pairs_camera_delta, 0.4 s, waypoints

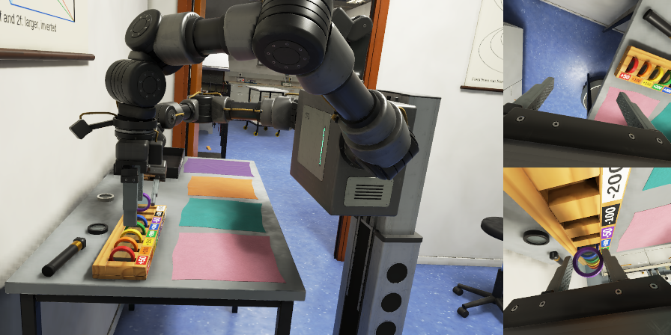R -299 89 1093, 0 86 -51, 99 7 13, 51. L -203 65 696, -9 97 25, -18 -26 95, 110. Base. Camera 464, 9 -97 -25

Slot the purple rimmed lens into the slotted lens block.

R: position x=+0 y=+14 z=+0 rotation rx=+0.1 ry=+1.2 rz=-0.6 grip=-5 | L: position x=+0 y=+0 z=+0 | base forward=+0 left=+0 turn_left=+0.0
